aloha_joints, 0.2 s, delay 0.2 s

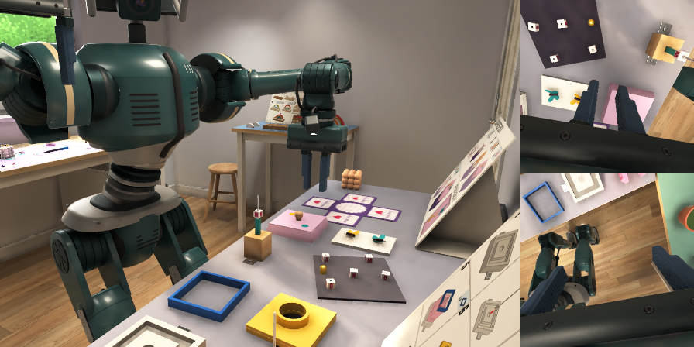R joints 22 128 11 122 -41 98 -149, 254 -330 1195, 0 0 -100, 0 -100 0, 110. L joints 98 40 -94 112 -84 89 -8, 411 132 981, 0 0 -100, -99 -17 0, 24. Torso joints 386. Base. Camera 780 -523 1199, -59 76 -26, 79 62 0
[1.705, 0.695, -1.637, 1.956, -1.471, 1.545, -0.143, 0.21, 0.390, 2.226, 0.194, 2.122, -0.712, 1.714, -2.594, 1.00, 0.386, 0.000, 0.000, 0.000]

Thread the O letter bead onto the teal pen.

[1.640, 0.569, -1.683, 1.591, -1.523, 1.484, -0.375, 0.21, 0.389, 2.226, 0.195, 2.120, -0.711, 1.715, -2.595, 1.00, 0.385, 0.000, 0.000, 0.000]
